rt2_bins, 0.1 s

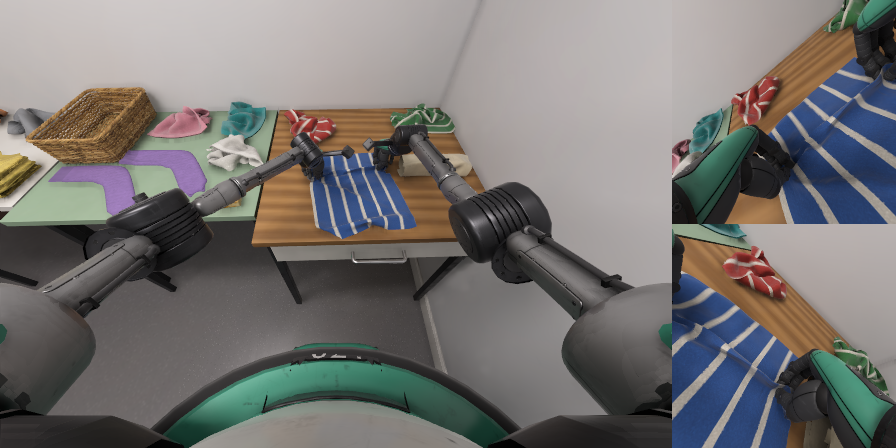R 707 -151 817, 1 0 -100, 98 20 1, 0, tips 18 47 120, 22 59 125, 4 53 124, -13 52 122, -27 54 109. L 664 58 818, 4 -1 -100, -100 -5 -4, 0, tips 13 -46 121, 21 -53 126, 3 -54 125, -13 -47 122, -28 -49 109. Base. Head 0 52. Camera 104 0 1348, 57 0 -82, 0 -100 0

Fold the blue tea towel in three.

0 127 127 134 128 128 128 255 128 128 128 128 128 128 128 128 128 128 128 128 128 128 128 127 128 134 128 128 128 255 128 128 128 128 128 128 128 128 128 128 128 128 128 128 128 128 128 128 128 128
